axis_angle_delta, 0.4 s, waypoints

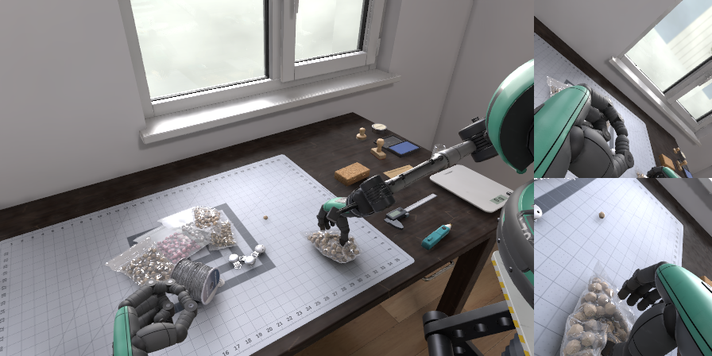R 352 -309 42, -1 -1 -100, 71 -70 0, 54, tips 15 11 124, 21 80 125, 4 80 125, -13 80 122, -28 82 109. L 530 112 282, -41 -91 -9, -91 41 1, 0, tips 17 -40 105, 20 -51 107, 7 -44 68, -10 -41 60, -22 -40 55. Camera 340 384 679, 22 -80 -56, -97 -26 -1

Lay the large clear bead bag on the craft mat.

right position: 0.0 0.0 1.6; gripper: 4.1; thumb: 0.1 1.2 -0.1; index: 0.0 -0.5 0.0; middle: 0.0 -0.3 -0.1; ring: 0.0 -0.6 0.0; little: 0.0 -0.6 0.0
left position: 0.0 0.0 0.0; gripper: 0.0; thumb: 0.1 -0.1 -0.1; index: 0.0 0.3 -0.1; middle: 0.0 0.0 -0.1; ring: 0.0 0.0 -0.1; little: 0.0 0.0 0.0
